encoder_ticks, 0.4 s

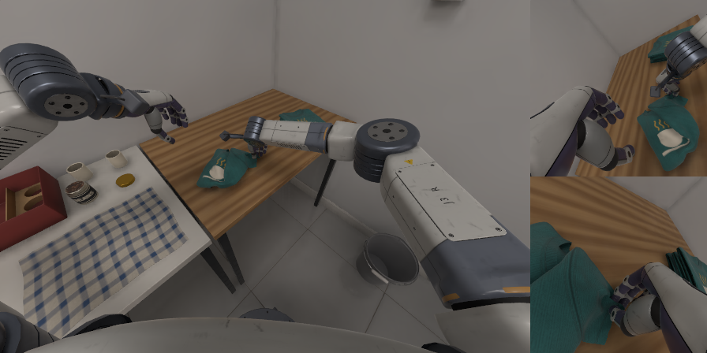R joints 89 -1 -106 62 59 -57 71, 682 88 21, 3 1 -100, 99 11 3, 1, tips 17 43 121, 21 58 124, 4 59 124, -13 56 122, -27 58 109. L joints 75 73 -49 128 70 -74 41, 502 260 256, 24 -6 -97, -94 23 -25, 42, tips 15 -19 124, 21 -75 126, 4 -76 125, -12 -76 122, -28 -75 110. Torso joints 625. Base. Head 4 48. Camera 128 6 515, 67 5 -74, 7 -100 0
3059,2042,839,2750,2723,1400,2857,1,17,43,121,21,58,124,4,59,124,-13,56,122,-27,58,109,2900,2873,1491,3509,2843,1206,2512,42,15,-19,124,21,-75,126,4,-76,125,-12,-76,122,-28,-75,110,625,0,0,2048,2093,2595

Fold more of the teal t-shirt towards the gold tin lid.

3082,2079,853,2794,2732,1384,2848,0,17,51,118,20,51,122,4,55,124,-13,55,122,-27,57,109,2884,2792,1455,3409,2795,1200,2480,34,15,-23,124,21,-70,126,4,-71,125,-12,-72,122,-27,-74,110,625,0,0,2048,2093,2595
